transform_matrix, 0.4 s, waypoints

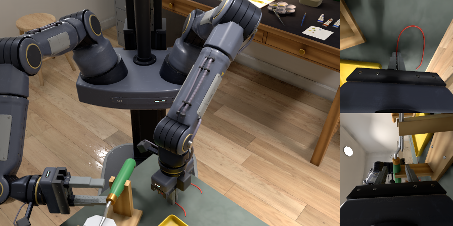R 625 -72 126, 5 100 0, 0 0 -100, 50. L 557 93 12, 0 0 -100, -77 64 0, 2. Base. Camera 1118 72 752, -78 2 -63, 2 100 1
right matrix: 0.999 0.003 0.047 0.625 -0.047 -0.001 0.999 -0.072 0.003 -1.000 -0.001 0.126; gripper: 0.050
left matrix: -0.641 -0.767 -0.002 0.557 -0.767 0.641 0.002 0.093 0.000 0.003 -1.000 0.012; gripper: 0.002
base: 0.000 0.000 0.000

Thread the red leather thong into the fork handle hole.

right matrix: 0.999 0.004 0.043 0.625 -0.043 -0.010 0.999 -0.064 0.004 -1.000 -0.010 0.126; gripper: 0.046
left matrix: -0.645 -0.764 0.001 0.557 -0.764 0.645 -0.003 0.093 0.002 -0.003 -1.000 0.032; gripper: 0.000
base: 0.000 0.000 -0.001
